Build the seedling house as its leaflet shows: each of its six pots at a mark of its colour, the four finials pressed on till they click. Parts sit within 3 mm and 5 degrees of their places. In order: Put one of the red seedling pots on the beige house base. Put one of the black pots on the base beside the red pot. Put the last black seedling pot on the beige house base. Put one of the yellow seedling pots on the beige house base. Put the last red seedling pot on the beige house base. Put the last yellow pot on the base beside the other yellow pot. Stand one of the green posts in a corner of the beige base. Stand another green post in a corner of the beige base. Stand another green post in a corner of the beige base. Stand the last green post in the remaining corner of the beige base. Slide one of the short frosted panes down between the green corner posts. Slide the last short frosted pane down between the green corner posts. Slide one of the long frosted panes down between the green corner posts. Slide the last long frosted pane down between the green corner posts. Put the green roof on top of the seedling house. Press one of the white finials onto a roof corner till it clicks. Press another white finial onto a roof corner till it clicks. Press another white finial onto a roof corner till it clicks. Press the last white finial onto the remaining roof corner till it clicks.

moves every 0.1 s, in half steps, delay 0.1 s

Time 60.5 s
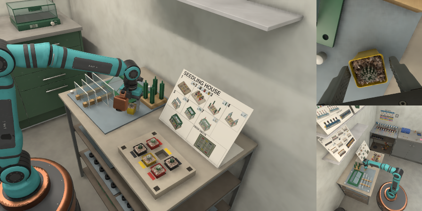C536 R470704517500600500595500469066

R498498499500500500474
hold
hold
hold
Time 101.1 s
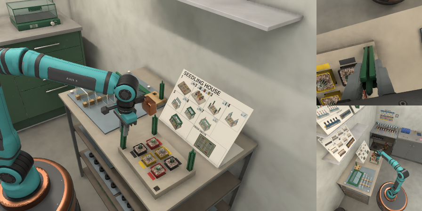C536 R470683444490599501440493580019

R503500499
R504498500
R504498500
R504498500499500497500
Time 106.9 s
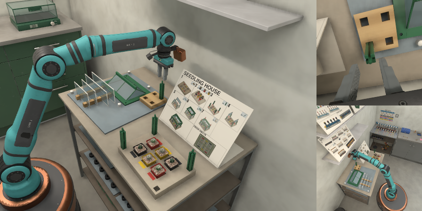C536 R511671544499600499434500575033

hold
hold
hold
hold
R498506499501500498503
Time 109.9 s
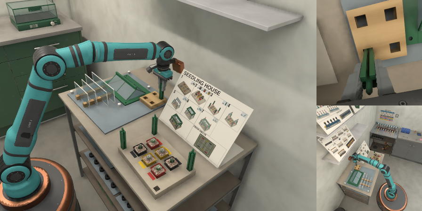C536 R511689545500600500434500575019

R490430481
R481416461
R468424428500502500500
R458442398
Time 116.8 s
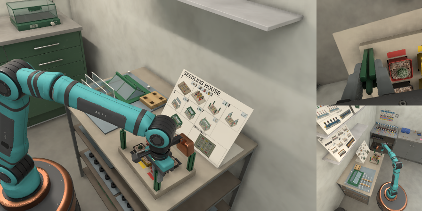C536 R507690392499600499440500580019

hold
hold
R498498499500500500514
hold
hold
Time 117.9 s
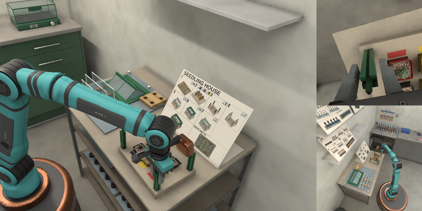C536 R507690392499600499440500580033

R497414501
R494390504
R479386526500504500500
R460400555500508500500
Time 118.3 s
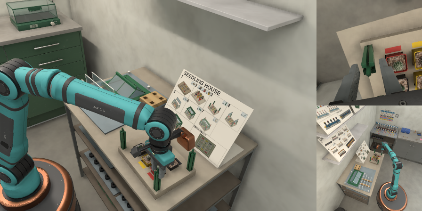C536 R507679392499600499440500580033

R438430588500518500500
R424456608500526500500
R418480619500532500500
R416492624500536500500
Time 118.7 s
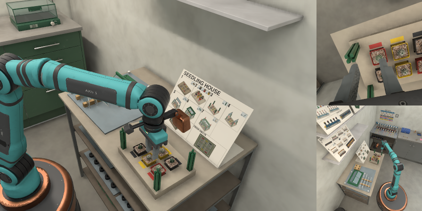C536 R500666403499600499447500585033

R416498624502538501500
R413498625502538501500
R414498623502538501500
R413498625501538498500
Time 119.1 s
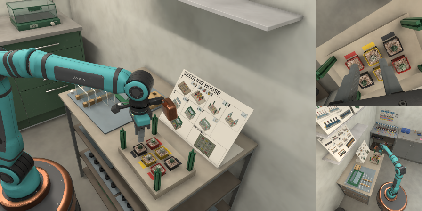C536 R486666423499600499465500594033

R413498625501538498500
R413500625501538498500
R413500625502538501500
R415500626502538501500
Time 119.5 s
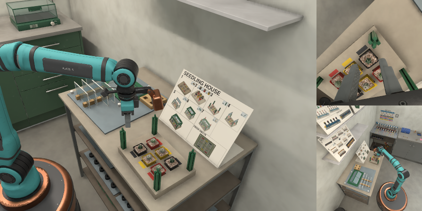C536 R473666443500600499486501599033

R415498626502538501500
R413498625503538499500
R413498625503538499500
R413498625502538501500
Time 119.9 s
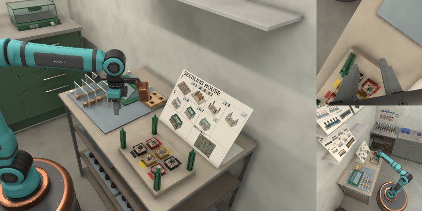C536 R460667464499600499507501600033

R415500626502538501500
R415500626502538501500
R415500626502538501500
R415498626502538501500
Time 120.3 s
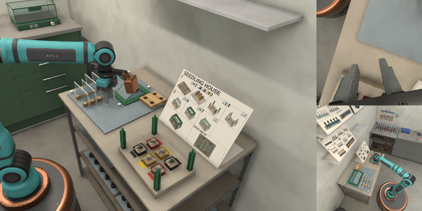C536 R446667484500600500529500596033

R415498626502538501500
R413498625502538501500
R415500626502538501500
R415500626502538501500
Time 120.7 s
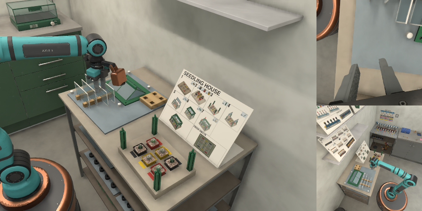C536 R433667504500600500549500587033

R415500626502538501500
R416498624502536501500
R417498620502532501500
R422500614502526501500
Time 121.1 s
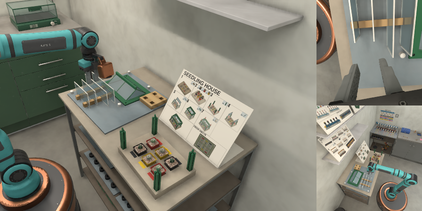C536 R419667524501600500566500575033

R436500595502518501500
R452500574
R472498545
hold
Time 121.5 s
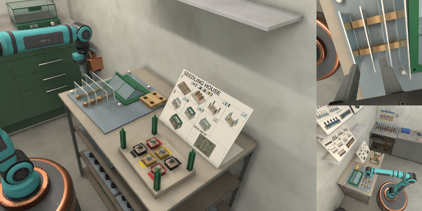C536 R408668541501600499575500566033

hold
hold
hold
hold
hold
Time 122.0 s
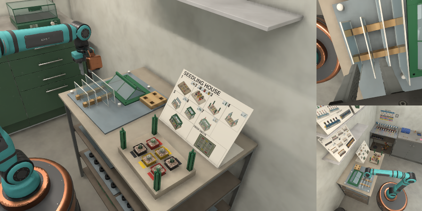C536 R407668543500600500575500566033

R499498497500502500500
hold
hold
R501498498
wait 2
R499514497500498500496
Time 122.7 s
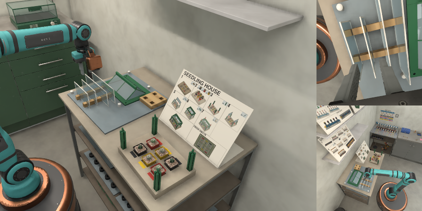C536 R407668543500600500576500565033

R499534497
R501560498
R502576501
R500576500
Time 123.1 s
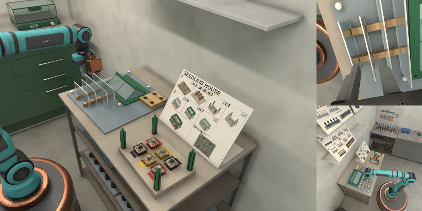C536 R407672543500600500575500566029

R500566500
R499550497
R499540497
R499532497
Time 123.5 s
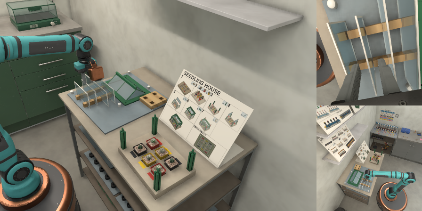C536 R407684543500600500575500566029

R498530499
R498528499
R498528499
R501526498
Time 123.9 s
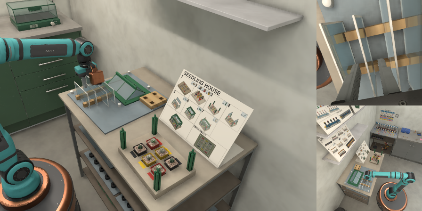C536 R407689543500600500575500566029

R501524498
R499518497
hold
hold
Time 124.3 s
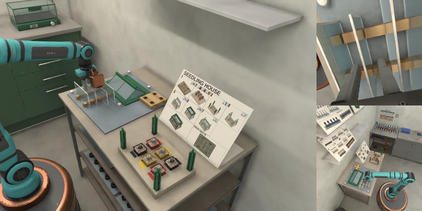C536 R407694543500600500575500566029

hold
hold
R500496500500502500470
hold
hold
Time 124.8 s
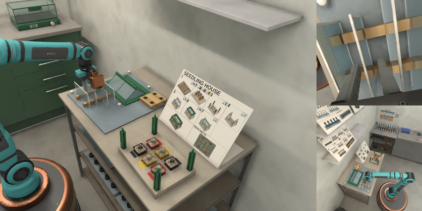C536 R407694543500600500575500566021

hold
R499498497
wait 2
R498480499
R499456497500498500500
R505422493500494500500
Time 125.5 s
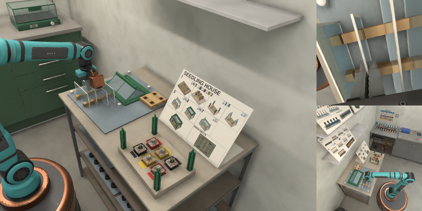C536 R407694543500600500576500565002

R513398482500490500500
R531394463500478500500
R551404440500468500500
R569424421500458500500
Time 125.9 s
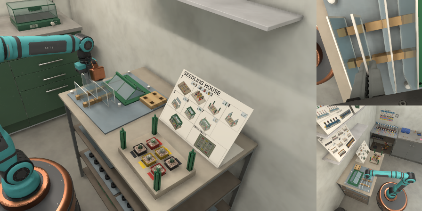C536 R409680541500600500572500569002

R579440410500454500500
R584454404498452499500
R587464403498452499500
R587468401499452497500
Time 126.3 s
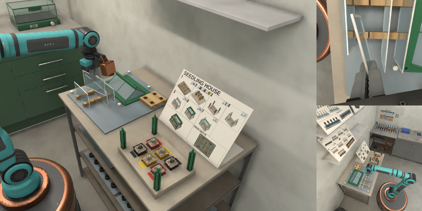C536 R421669528499600501553500585002

R587470401499450497500
R588470399499450497500
R588468399498450499500
R587470401498452499500
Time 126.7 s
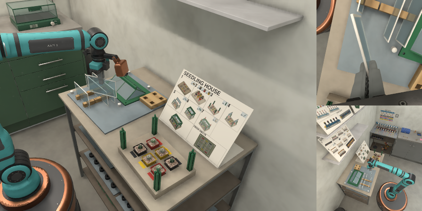C536 R435664513500600500528500596002

R587470401498452499500
R587470401500452500500
R587470401500450500500
R589470401501450498500
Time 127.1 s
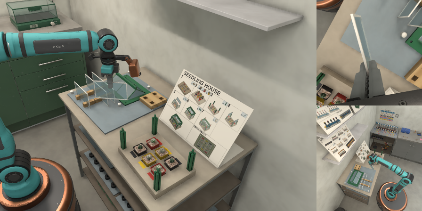C536 R450659497500600500501500600002

R587470401499450497500
R588470399499452497500
R587470401498452499500
R587472401498452499500
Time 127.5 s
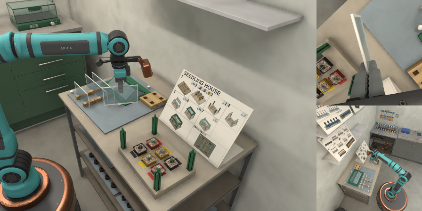C536 R464655481500600501473499596002

R587476401498452499500
R585488402498458499500
R577504410498466499500
R556522433500478500500
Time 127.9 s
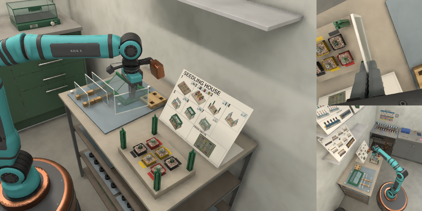C536 R479651465500600500449500586002

R530534462
R510528485
hold
hold
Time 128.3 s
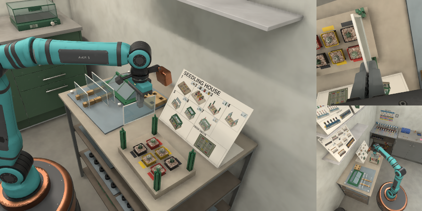C536 R486656457499600500441499581002

hold
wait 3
R495496502
hold
hold
